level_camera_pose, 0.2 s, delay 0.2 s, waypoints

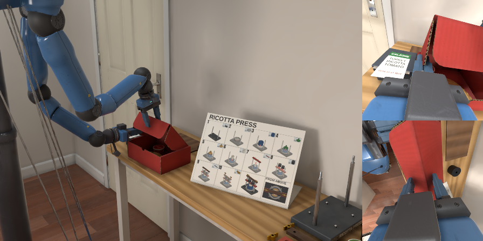R -132 640 1718, 16 98 13, 76 -21 62, 49. L -206 718 1807, 77 8 63, 64 -1 -77, 6. Base. Camera 841, 0 35 94, 100 1 0
R467660680516598513576479562049 L448680702577508563564499423006 B500500500

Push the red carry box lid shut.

R469662681516598512576480562049 L448679701577507563563499423000 B500500501
